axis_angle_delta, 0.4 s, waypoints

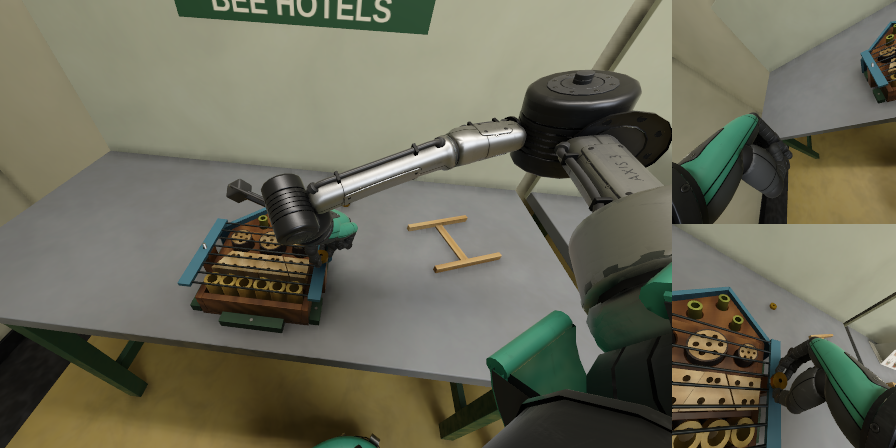R 410 -189 111, 0 1 -100, 55 -84 -1, 18, tips 13 27 124, 23 62 125, 6 59 125, -10 42 56, -22 42 51. L 409 337 272, 0 1 -100, -99 16 0, 0, tips 22 -44 80, 17 -48 125, 6 -43 74, -10 -41 66, -22 -39 60. Base. Head -28 39. Camera 116 -41 509, 62 -37 -69, -47 -88 5

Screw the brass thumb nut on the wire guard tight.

right position: 0.0 0.2 0.0; rotation: -0.01 0.02 -1.00 32.3; gripper: 2.2; thumb: 0.1 -0.3 0.0; index: 0.0 0.2 0.0; middle: 0.0 0.2 0.0; ring: 0.0 -0.1 0.0; little: 0.0 0.0 0.0
left position: 0.1 0.0 0.0; rotation: -0.76 0.64 -0.08 0.1; thumb: 0.0 0.0 0.0; index: 0.0 0.0 0.0; middle: 0.0 0.0 0.1; ring: 0.0 0.0 0.0; little: 0.0 0.0 0.1
base: 0.0 0.0 0.0
head: 0.1 0.0
